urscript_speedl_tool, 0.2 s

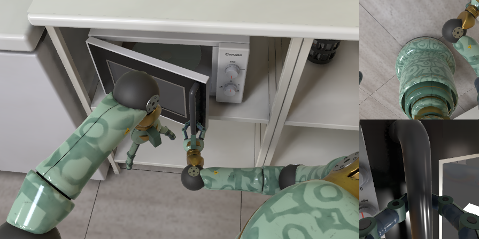R -6 839 553, 1 6 100, -100 0 1, 5, tips 0 -8 97, 0 7 97. L -84 575 319, 0 100 0, 79 0 61, 83, tips 0 50 96, 0 -49 97. Camera 1430, -4 83 56, 100 5 0

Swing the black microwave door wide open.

speedl(in_tool([0.004, 0.077, -0.118, 0.14, 0.00, 0.00]), a=5) # right
rq_move(239) # right
set_thumb([0.000, 0.000, 0.000]) # right
set_index([0.000, 0.000, 0.000]) # right
speedl(in_tool([0.001, -0.001, 0.001, 0.00, 0.00, 0.00]), a=5) # left
rq_move(0) # left
set_thumb([0.000, 0.000, 0.000]) # left
set_index([0.000, 0.000, 0.000]) # left
